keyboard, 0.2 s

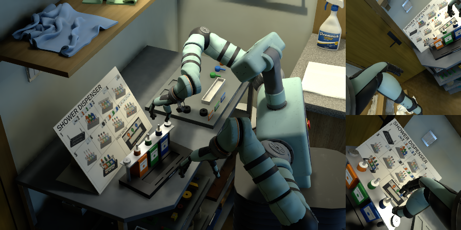R -71 1151 1465, -7 100 5, -93 -8 36, 35, tips 12 16 105, 20 64 105, 5 64 105. L 57 1015 1029, 0 100 0, 99 0 -15, 81, tips 13 10 103, 18 -89 104, 3 -90 105. Base. Camera 1329, -1 61 79, 100 2 0

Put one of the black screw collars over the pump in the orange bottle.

R> d10 f4 w23 q7 z8
